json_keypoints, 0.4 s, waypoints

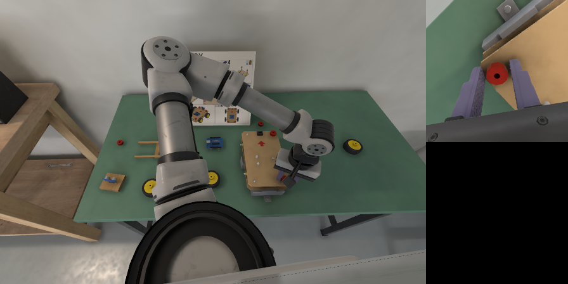R 458 -276 81, 0 0 -100, 51 86 0, 31. Base. Head -7 54. Camera 242 -9 634, 58 -7 -81, -13 -99 0
{"arm": {"points": [458.4, -275.5, 201.1, 445.4, -297.6, 81.2, 471.3, -254.2, 81.1]}, "base": [0.0, 0.0, 0.000], "head": [-0.128, 0.948]}

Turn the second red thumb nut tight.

{"arm": {"points": [458.5, -275.4, 201.3, 468.4, -299.1, 81.4, 449.2, -252.3, 81.2]}, "base": [0.2, 0.1, 0.000]}
